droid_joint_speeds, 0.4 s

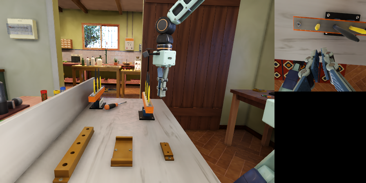R joints 37 27 8 104 -4 50 -57, 440 -241 145, 0 1 -100, 50 -87 -1, 8. Torso joints 346. Base. Camera 457 424 293, 14 -97 -22, -99 -15 3

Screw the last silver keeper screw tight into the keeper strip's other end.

[0.56, 0.39, 0.41, -0.64, -0.32, 0.31, -1.82, 1.00, -0.002, 0.000, 0.000, 0.000]
